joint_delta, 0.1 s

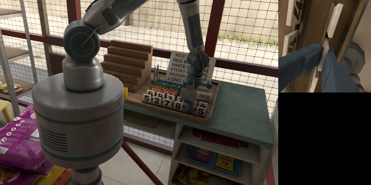R joints 50 47 113 0 20 -141, 344 -377 44, 0 0 -100, -100 -1 0, 5. Torso joints 261. Base. Camera -620 -513 594, 82 35 -45, 41 -91 5

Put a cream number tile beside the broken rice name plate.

R501492501500507499495 B500500500
